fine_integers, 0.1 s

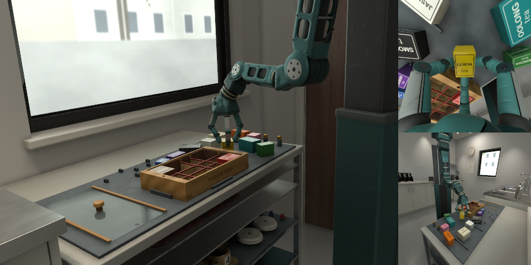R 459 70 75, 0 0 -100, -82 -57 0, 41, tips 0 -30 152, 26 15 152, -23 14 152. Base. Camera -572 655 381, 88 -41 -22, -43 -90 -6
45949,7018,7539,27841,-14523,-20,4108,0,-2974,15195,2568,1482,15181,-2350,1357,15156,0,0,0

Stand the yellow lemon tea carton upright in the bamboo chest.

45207,8946,11219,28580,-13014,-25,2627,0,-1942,14835,1316,768,14709,-1289,745,14718,0,0,3
